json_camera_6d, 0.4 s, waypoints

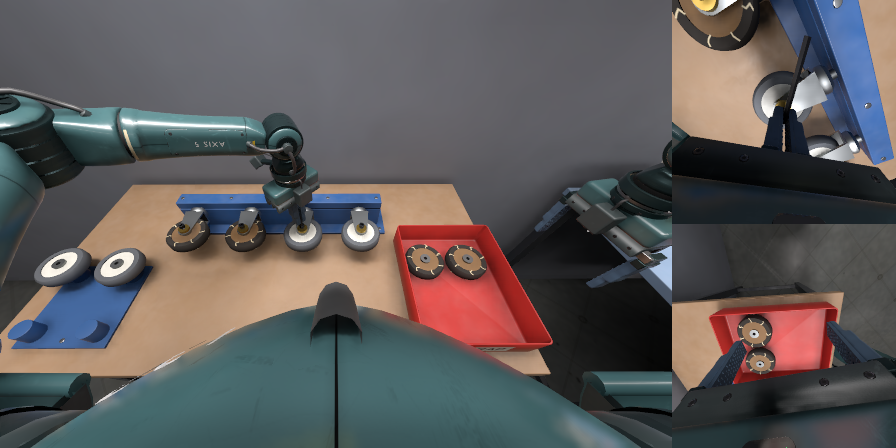R 419 49 403, 0 64 77, 17 75 -63, 109. L -90 -15 543, 1 64 77, 70 -55 45, 5. Base. Head 0 50. Camera 547, 0 -64 -76
{"right": {"position": [0.419, 0.049, 0.403], "rotation": [0.986, -0.129, 0.107, 0.167, 0.754, -0.635], "gripper": 0.109}, "left": {"position": [-0.090, -0.015, 0.543], "rotation": [-0.714, -0.533, 0.454, 0.700, -0.554, 0.450], "gripper": 0.005}, "base": [0.000, 0.000, 0.000], "head": [0.001, 0.871]}

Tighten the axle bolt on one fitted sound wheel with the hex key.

{"right": {"position": [0.419, 0.049, 0.404], "rotation": [0.986, -0.129, 0.107, 0.167, 0.755, -0.634], "gripper": 0.109}, "left": {"position": [-0.091, -0.014, 0.544], "rotation": [-0.738, -0.518, 0.433, 0.675, -0.569, 0.470], "gripper": 0.000}, "base": [0.000, 0.000, 0.000], "head": [0.003, 0.871]}
